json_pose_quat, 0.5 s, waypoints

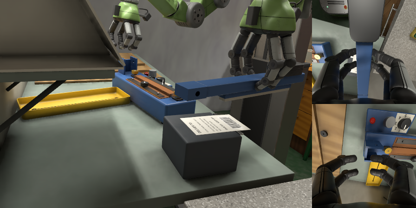R 533 -117 138, 18 3 -98, -11 99 1, 28, tips 19 -22 130, 18 22 130, -18 22 131, -18 -22 131. L 483 396 160, 0 0 -100, 1 100 0, 29, tips 18 22 146, 18 -23 146, -18 -23 146, -18 22 146. Base. Camera 926 731 292, -50 -79 -35, -85 52 5
{"right": {"position": [0.533, -0.117, 0.138], "rotation": [0.088, -0.053, 0.995, 0.008], "gripper": 0.028, "thumb": [0.019, -0.022, 0.130], "index": [0.018, 0.022, 0.130], "middle": [-0.018, 0.022, 0.131], "ring": [-0.018, -0.022, 0.131]}, "left": {"position": [0.483, 0.396, 0.160], "rotation": [0.000, 0.004, 1.000, -0.001], "gripper": 0.029, "thumb": [0.018, 0.022, 0.146], "index": [0.018, -0.023, 0.146], "middle": [-0.018, -0.023, 0.146], "ring": [-0.018, 0.022, 0.146]}, "base": [0.000, 0.000, 0.000]}

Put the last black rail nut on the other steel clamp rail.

{"right": {"position": [0.514, -0.224, 0.084], "rotation": [0.074, -0.506, 0.858, 0.044], "ring": [-0.018, -0.021, 0.130]}, "left": {"position": [0.482, 0.395, 0.161], "rotation": [0.001, 0.004, 1.000, -0.001], "gripper": 0.014, "thumb": [0.018, -0.011, 0.129], "index": [0.019, 0.023, 0.118], "middle": [-0.017, 0.023, 0.118], "ring": [-0.017, -0.024, 0.117]}}
